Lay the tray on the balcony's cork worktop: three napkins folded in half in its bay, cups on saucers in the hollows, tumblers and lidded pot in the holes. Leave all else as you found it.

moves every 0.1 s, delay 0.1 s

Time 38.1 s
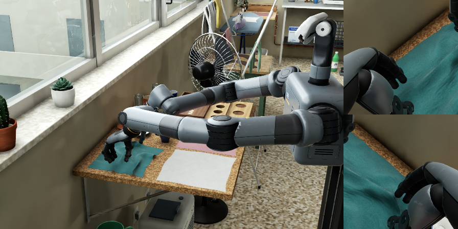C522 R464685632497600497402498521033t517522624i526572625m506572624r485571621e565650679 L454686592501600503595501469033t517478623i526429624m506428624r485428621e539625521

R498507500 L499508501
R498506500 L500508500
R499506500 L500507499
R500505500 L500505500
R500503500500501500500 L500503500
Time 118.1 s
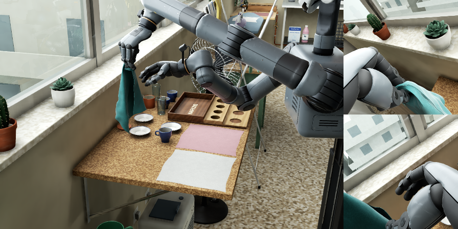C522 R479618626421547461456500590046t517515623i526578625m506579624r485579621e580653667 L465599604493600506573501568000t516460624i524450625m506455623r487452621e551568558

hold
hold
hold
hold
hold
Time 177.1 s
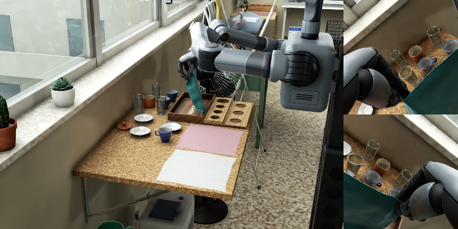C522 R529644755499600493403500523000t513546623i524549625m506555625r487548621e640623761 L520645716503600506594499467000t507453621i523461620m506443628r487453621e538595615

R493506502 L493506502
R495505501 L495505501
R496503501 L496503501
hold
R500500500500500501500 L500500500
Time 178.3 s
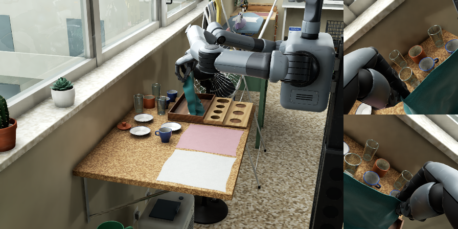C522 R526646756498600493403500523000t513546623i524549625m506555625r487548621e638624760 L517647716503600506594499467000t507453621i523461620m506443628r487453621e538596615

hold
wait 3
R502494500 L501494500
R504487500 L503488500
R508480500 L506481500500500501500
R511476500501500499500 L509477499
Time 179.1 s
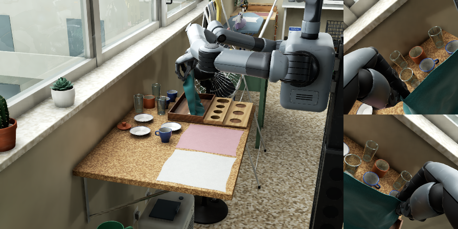C522 R528643756498600493403499523000t513546623i524549625m506555625r487548621e639622761 L518644716503600506594500467000t507453621i523461620m506443628r487453621e538594615

R513476499 L511475498e500493500
R513476497 L512476497e500494497
R514477496 L514477497e501490499
R516478496 L515478496500500500500
R518477495 L519478495
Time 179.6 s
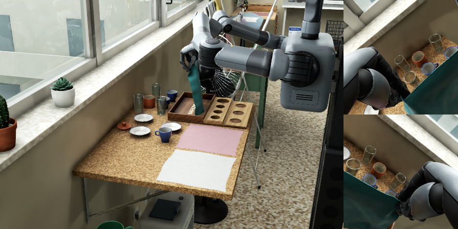C522 R535630754498600494403500523000t513546623i524549625m506555625r487548621e643618762 L524631715502600507594500467000t507453621i523461620m506443628r487453621e538589614

R520480494 L521481494
R523487493 L523488493
R524494493 L524495492
R526500492 L526499492
R527503492 L527502492
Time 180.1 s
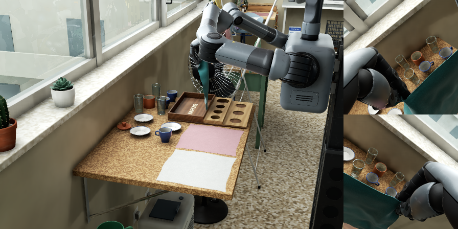C522 R547623751498600494403500523000t513546623i524549625m506555625r487548621e651620761 L536624712502600507594501467000t507453621i523461620m506443628r487453621e538585613

R527504493 L527504493
R524505493 L524506493
R518509494 L518510494
R512513496 L512513496
R507514498 L507514498
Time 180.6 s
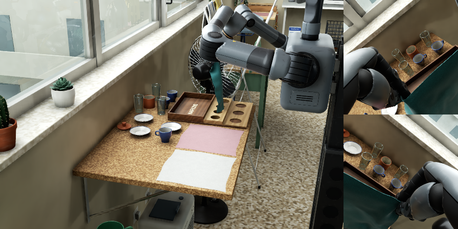C522 R559626748498600494403500524000t513546623i524549625m506555625r487548621e660628756 L548628708502600507594501467000t507453621i523461620m506443628r487453621e538585614

R504512499 L504511499
R501506499 L502506499
R501502499
hold
L500500500
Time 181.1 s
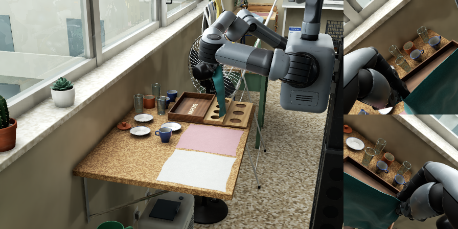C522 R561630747499600494403500523000t513546623i524549625m506555625r487548621e662630755 L550631708502600507594500467000t507453621i523461620m506443628r487453621e538587614

hold
hold
hold
hold
R498502501 L498502500
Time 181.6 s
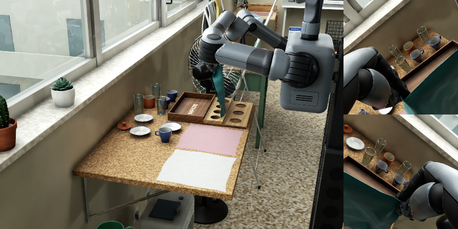C522 R561630747499600494403500523000t513546623i524549625m506555625r487548621e662630755 L550632708502600507594500467000t507453621i523461620m506443628r487453621e538587614

R495505502 L495504501e499506500
R492508502 L491507503
R489510503 L489510504
R488511503 L488510503500501500500
R489510503 L488509503
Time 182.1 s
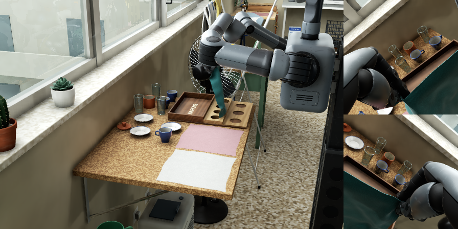C522 R557634749499600494403501523000t513546623i524549625m506555625r487548621e660629756 L546635710502600506594500467000t507453621i523462620m506443628r487453621e538590614

R489509503 L488509503
R488509503 L488509503
R488509504499500501500 L488509503
R487509504 L487509504
R487509503 L487509504
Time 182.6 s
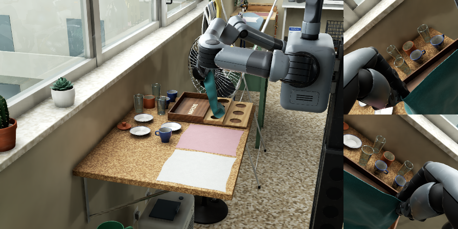C522 R550639750499600493403500523000t513546623i524549625m506555625r487548621e657629757 L540640711502600506594500466000t507453621i523462620m506443628r487453621e537592613

R488508503 L487509504
R488508503 L488508503
R488508503 L488508503501500500500
R487509503 L487509503
R487509504 L487509503
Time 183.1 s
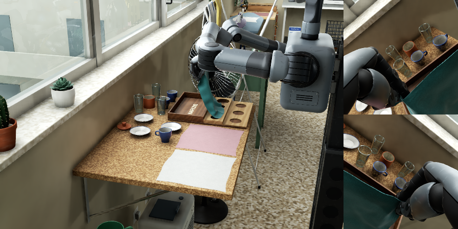C522 R544644752498600493403500523000t513546623i524549625m506555625r487548621e653628758 L533644713502600506594500466000t507453621i523462620m506443628r487453621e537594613

R488508504 L487508503
R488509503501500500500e492498502 L488508504
R487508503 L488508504
R487508503 L488508504
R487508504 L487508503
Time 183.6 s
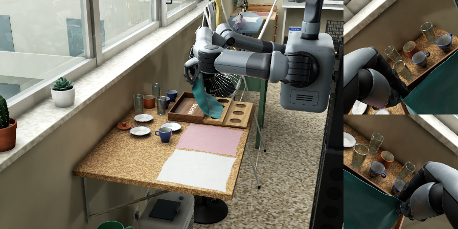C522 R536649754499600493403500523000t513546623i524549625m506555625r487548621e646628759 L526650715502600507594500466000t507453621i523462620m506443628r487453621e538597614

R487508504 L487508503
R487507503 L486508503
R487507503 L486507504
R487507503 L487507504
R487506504 L487506504
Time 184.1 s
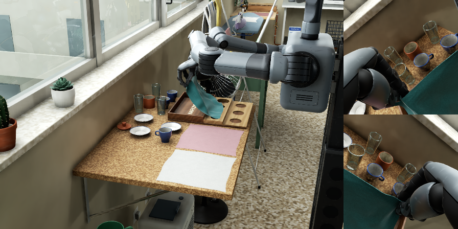C522 R529653756499600493403500523000t513546623i524549625m506555625r487548621e640630758 L518654717502600507594500466000t507452620i523462620m506443628r487453621e538599616

R487506504 L486505504e502506504
R486506503 L486505503e502507504
R485505503 L486506504
R486505504 L486505504
R488505504 L488504503
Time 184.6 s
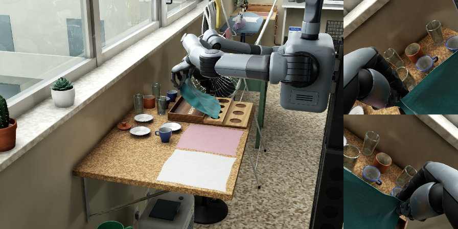C522 R521656758499600493403501523000t513546623i524549625m506555625r487548621e633631758 L510657719502600507594500466000t507452620i523462620m506443628r487453621e540602619

R489503503 L490503503
R492502502 L492503502
R495501501 L494502501
R497500501 L497500501
R499500500
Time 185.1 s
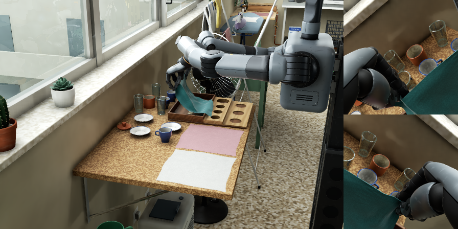C522 R517658760499600493403500523000t513546623i524549625m506555625r487548621e629632757 L506659721502600507594500466000t507452620i523462620m506443628r487453621e541602620

hold
hold
hold
L500500499
hold
L500500499
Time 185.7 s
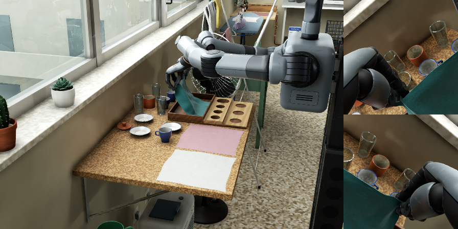C522 R516658760498600493403500523000t513546623i524549625m506555625r487548621e629632757 L506659721502600507594500466000t507452620i523462620m506443628r487453621e540602620

hold
hold
R499500500 L498500500
R497500501 L496500501
R494501501 L494500501
R493501502 L493501501500499500500
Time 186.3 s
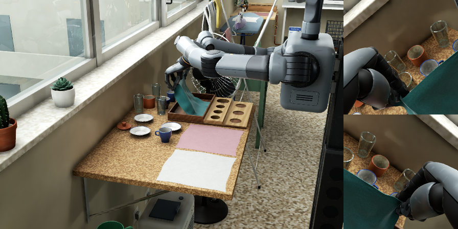C522 R515658760499600493403500523000t513546623i524549625m506555625r487548621e627632757 L504659721502600507594500466000t507452620i523462620m506443628r487453621e541602621

R493500502 L493501502
R494500502 L494500502
R495500501 L495500501
R497500500 L497500500
R499500500 L499500500
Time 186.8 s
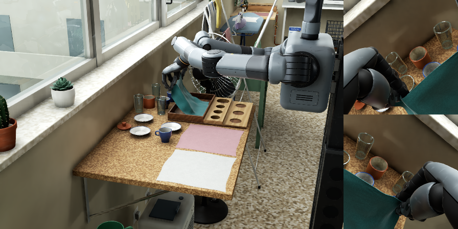C522 R512659761499600493403500523000t513546623i524549625m506555625r487548621e624632756 L501659722502600507594500467000t507452620i523462620m506443628r487453621e542603622

hold
hold
R501503500 L502502500
R503506499 L503505499
R505509498500499500500 L505509498
R507510498 L507511497
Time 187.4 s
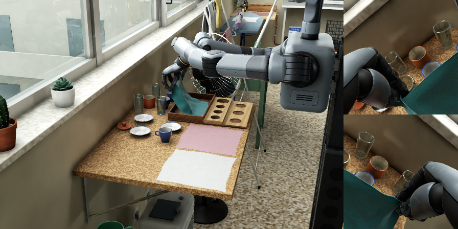C522 R513660761499600493403500523000t513546623i524549625m506555625r487548621e626633756 L502661722502600507594500467000t507452620i523462620m506443628r487453621e542603622

R509510498 L509511497499500500500
R510510498 L510510497
R510510497 L510509497
R510509496 L510509497
R511509497 L510509496
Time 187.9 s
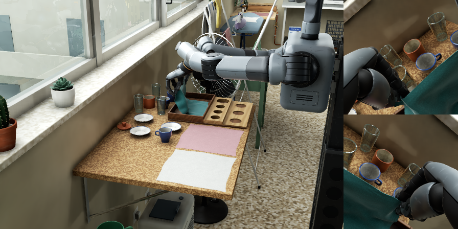C522 R518666759498600493403500523000t513546623i524549625m506555625r487548621e632635756 L507666720502600506594500467000t507452620i523462620m506443628r487453621e541605620

R511509497 L511509496
R511508497 L512509496
R512508496 L512508497
R512509497 L511508497
R511508497 L511508497
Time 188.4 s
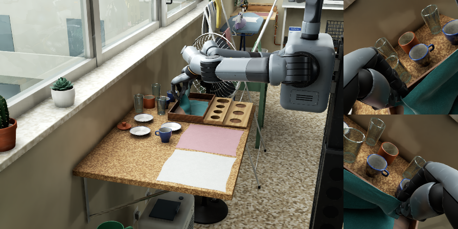C522 R524671758498600493403500523000t513546623i524549625m506555625r487548621e638636755 L513671718502600506594500467000t507452620i523462620m506443628r487453621e540607619

R511508497 L511508496
R512508496 L512508496
R512508496 L512508496e500508498
R512508497 L511508496e500507498
R512507497 L512507497
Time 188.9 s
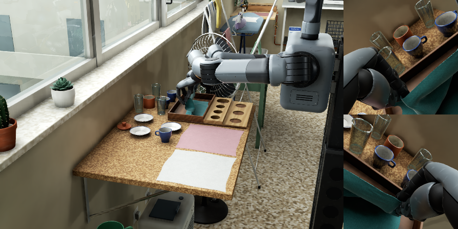C522 R530675756498600493403500523000t513546623i524549625m506555625r487548621e644637755 L519675717502600506594500467000t507452620i523462620m506443628r487453621e540609617

R512507497 L511507496
R511507496 L511507497
R509506497 L509506497
R506504498 L507504498
R505503499 L504503498
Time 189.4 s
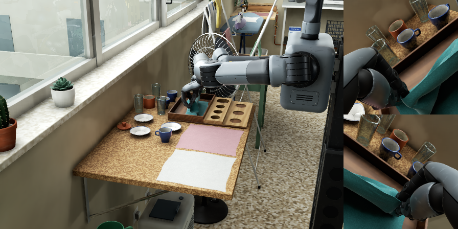C522 R536679755498600493403500523000t513546623i524549625m506555625r487548621e651637754 L525679715502600506594500467000t507452620i523462620m506443628r487453621e540611616

L503501499
hold
hold
hold
L500500500
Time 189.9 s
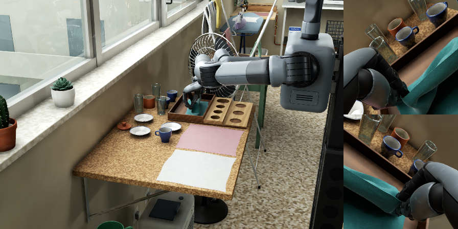C522 R537679754499600493403500523000t513546623i524549625m506555625r487548621e651637754 L526680715502600506594500467000t507452620i523462620m506443628r487453621e540611616

hold
hold
R499498500 L499498500
R497496500 L497496501
R494492501 L493492502
R491490502 L491490502
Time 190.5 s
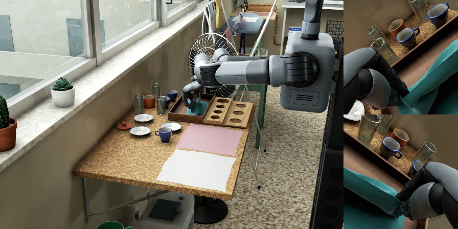C522 R536678754499600493403500523000t513546623i524549625m506555625r487548621e651637754 L525679715502600506594500467000t507452620i523462620m506443628r487453621e540611616

R491489502 L490489502
R491489502 L490489503501500500500
R490489502 L490489503
R490489502500501501500 L490489503
R491489502 L489489503
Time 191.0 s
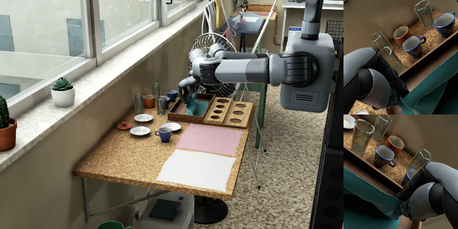C522 R531672756498600493403500523000t513546623i524549625m506555625r487548621e645636755 L519673717502600507594500467000t507452620i523462620m506443628r487453621e539608617

R491490503 L489490503
R490490503 L489491503
R490491503 L488491503501500501500
R489490503501500501500 L486490504
R488490503501500502500 L485490504501500501500
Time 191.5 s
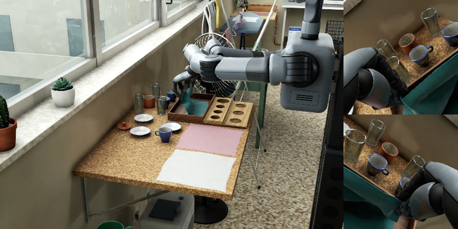C522 R525666757497600493403499523000t513546623i524549625m506555625r487548621e639635756 L512667719502600507594501467000t507452620i523462620m506443628r487453621e540605618

R488490503501500502500 L485490504500500502500
R488490503500500502500 L484490504501500502500
R488490503500500502500 L484490504501500502500
R488491503 L485491504
R489492503501500502500 L487492504501500502500
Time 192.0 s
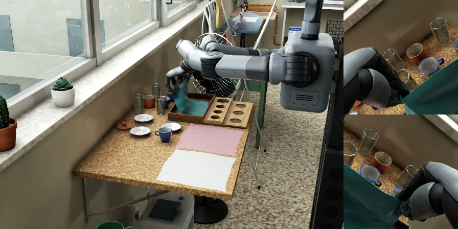C522 R518661759494600494403496524000t513546623i524549625m506555625r487548621e632634756 L504662721499600508594504467000t507452620i523462620m506443628r487453621e541603621

R491493503501500502500 L488493503
R493495502501500502500 L491495502
R495496501 L494496502500500502500
R497500500500500502500 L498499501501500503500
R499503500501500504500 L501503499502500504500
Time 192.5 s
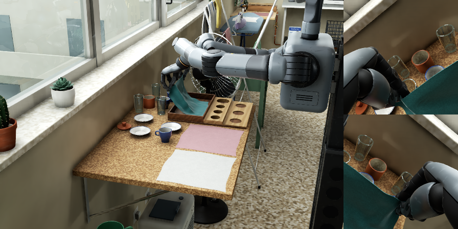C522 R514659760491599495403493524000t513546623i524549625m506555625r487548621e630634756 L499660722496599509594507467000t507452620i523462620m506443628r487453621e541602622

R500509500501500505500 L504509498502500504500
R500513500501500505500 L507514498501500504500
R500516500501500504500 L508516498501500504500e499509495
R500517500501500504500e508506497 L509517497501500504500
R501517500502500505500 L508516497502500504500
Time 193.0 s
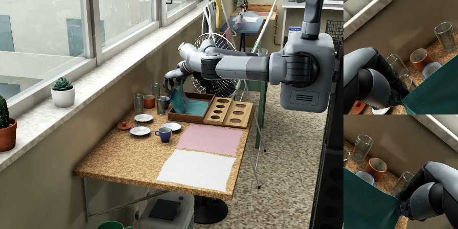C522 R514665760484599496404485523000t513545623i524549625m506555625r487548621e633638754 L502666722489599512593515467000t507452620i523462620m506442628r487453621e541604620

R503515499502500506500 L508515497502500505500
R505514498501500506500 L508514497502500506500
R506513498501500505500 L508513498502500505500
R507512498501500504500t509533483 L509512497501500504500
R508510498 L510511497
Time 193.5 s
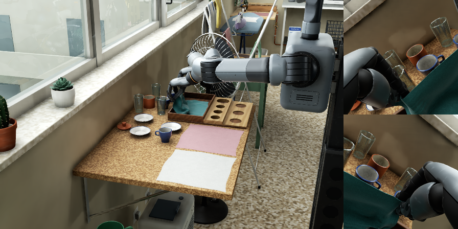C522 R516674760474596499406475523000t513545623i524549625m506555625r487548621e641643751 L507674720479597515591525467000t507452620i523462620m506442628r487453621e540608618

R510509497 L510510497
R511509496 L512509497
R512509496 L513508496
R513507496 L513507496
R514506496 L513506496
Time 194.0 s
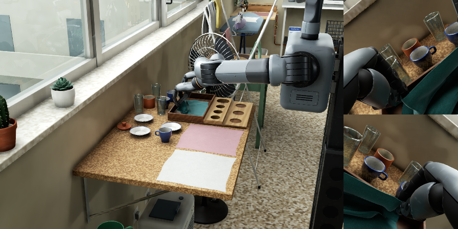C522 R522678758473596499406474523000t513545623i524549625m506555625r487548621e647645749 L513679719478596515591526467000t507452620i523462620m506442628r487453621e540610618

R514506496 L514506496
R513505496500500499500 L513505495499500499500
R512505496500500498500 L513505496499500498500
R512504496499500498500 L513504496
R513504497499500498500 L514504496499500498500
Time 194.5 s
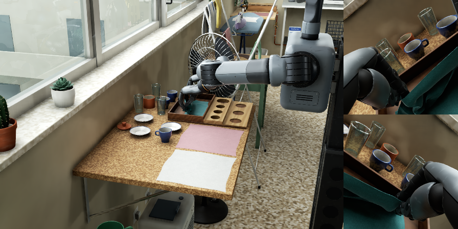C522 R529681756475597499406476523000t513545623i524549625m506555625r487548621e654645748 L520682717480597515591524467000t507452620i523462620m506442628r487453621e540611617

R513503497500500498500 L513503496499500498500
R512502497500500498500 L512502496e500505498
R509501497 L509501497500500499500
R506501498 L506500498500500498500
R503500498 L503500499
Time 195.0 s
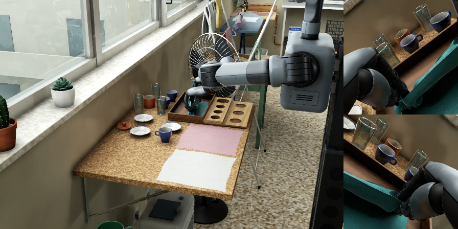C522 R535682755477597499405478523000t513546623i524549625m506555625r487548621e658644748 L526683715483598514592521467000t507452620i523462620m506442628r487453621e540612616

R501500499 L502500499
hold
hold
R499494500499500499500 L498495500
R497488501499500498500 L497488501499500499500
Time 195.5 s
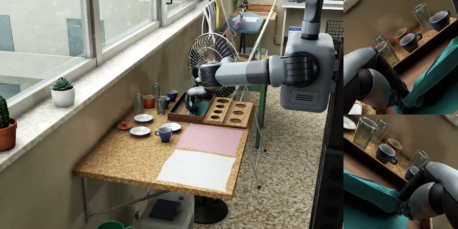C522 R535682754478598498405479523000t513546623i524549625m506555625r487548621e659643748 L526683715483598514592520467000t507452620i523462620m506442628r487453621e540612616

R495481502499500497500 L495481502499500498500
R495476502499500496500 L493476502498500497500
R494473502499500496500 L492474502498500496500
R493474502499500496500 L492474502499500497500
R493474502499499496500 L492474502499500497500
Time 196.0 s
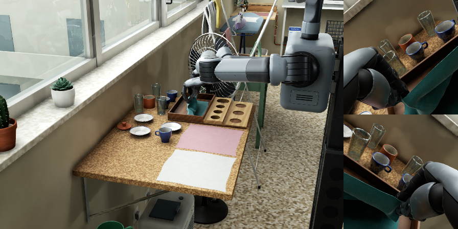C522 R532669755485599496404486523000t513546623i524549625m506555625r487548621e652636754 L523670716489599511593515467000t507452620i523462620m506442628r487453621e539605615

R494474502499499497500 L491474503499500497500
R494474502499500497500 L491475502499500497500
R494474502499500497500 L491474502499500497500
R494474502500500497500 L491475502
R493475502500500497500 L490475503499500498500
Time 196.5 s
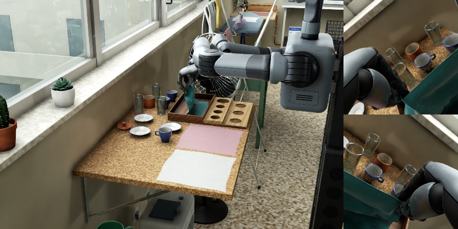C522 R529655756491599495403492523000t513546623i524549625m506555625r487548621e645630758 L518656717494599509594509467000t507452620i523462620m506442628r487453621e538599615

R493475502499500498500 L489475503499500497500e500494501
R492476502499500498500 L489476503499500497500
R491476502500500498500 L489476503499500498500
R491476503500500498500 L489475504
R490475503499500498500 L488475504500500498500
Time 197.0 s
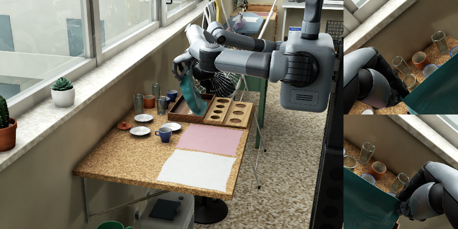C522 R524642758495600494403496523000t513546623i524549625m506555625r487548621e637624761 L512643719498600508594505467000t507452620i523462620m506442628r487453621e539594617

R489475503499500498500 L486475504500500498500
R488476503500500498500 L485477503
R487478503 L484478504500500499500
R487481503500500499500 L483481505499500498500
R487483504500500499500 L483483505
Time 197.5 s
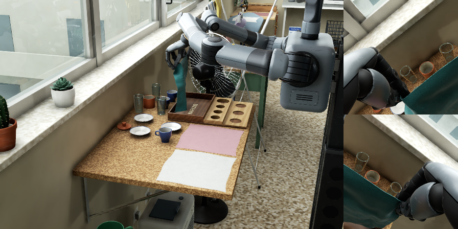C522 R518630759498600493403500523000t513546623i524549625m506555625r487548621e626619761 L504631721501600507594501467000t507452620i523462620m506442628r487453621e541589621

R486485505500500499500 L481485505
R485487504 L479487506
R486490503 L479490506
R487493503 L481492505
R490495503 L485495504
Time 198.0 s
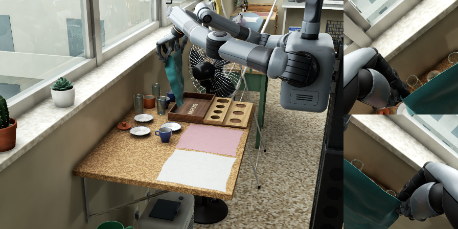C522 R511624761499600493403501523000t513546623i524549625m506555625r487548621e617616760 L494625724502600506594500466000t507452620i523462620m506442628r487453621e545586627

R493496502 L490497503
R497498501 L495498501
hold
hold
hold
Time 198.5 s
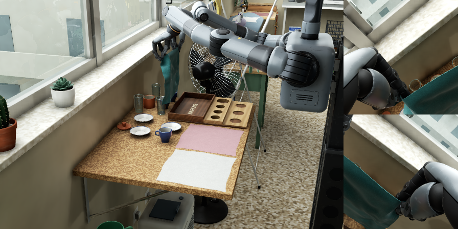C522 R509623762499600493403500523000t513546623i524549625m506555625r487548621e614615759 L490624725502600506594501466000t507452620i523462620m506442628r487453621e548585632

R500500500 L500500500
hold
hold
hold
hold
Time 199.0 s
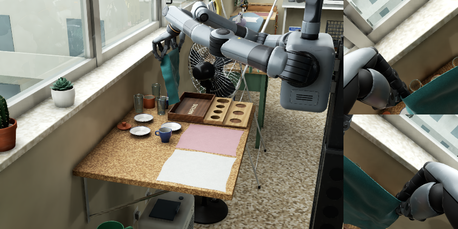C522 R508623762499600493403500523000t513546623i524549625m506555625r487548621e614615759 L490624725501600506594501466000t507452620i523462620m506442628r487453621e548585632

hold
hold
hold
hold
hold
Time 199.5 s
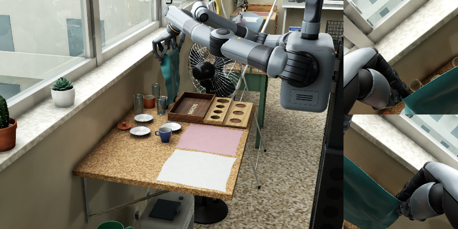C522 R508623762499600493403500523000t513546623i524549625m506555625r487548621e614615759 L490624725501600506594501466000t507452620i523462620m506442628r487453621e548585632

hold
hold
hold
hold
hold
